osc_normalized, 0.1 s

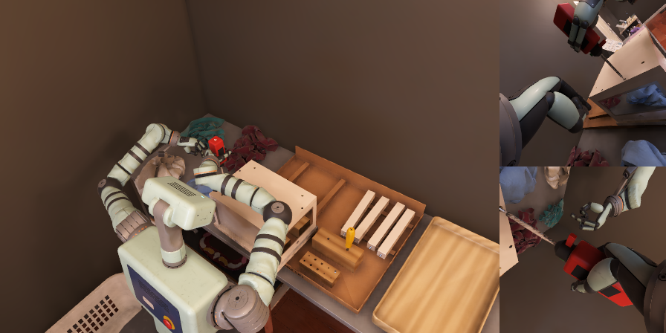R 504 249 390, 95 -7 -29, 8 100 2, 13, tips 8 20 105, 18 51 100, 4 40 97. L 494 390 302, 27 -38 -88, -50 73 -47, 0, tips 18 -37 67, 15 -40 104, 5 -37 62. Base. Camera -223 -627 1373, 50 52 -69, 65 -75 -9

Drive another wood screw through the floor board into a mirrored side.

[0.000, 0.000, 0.000, 0.000, 0.000, 0.000, 1.00, 0.000, 0.000, 0.000, 0.000, 0.000, 0.000, 0.000, 0.000, 0.000, 0.000, 0.000, 0.000, 0.000, 0.000, 0.000, 1.00, 0.000, 0.000, 0.000, 0.000, 0.000, 0.000, 0.000, 0.000, 0.000, 0.000, 0.000, 0.000]
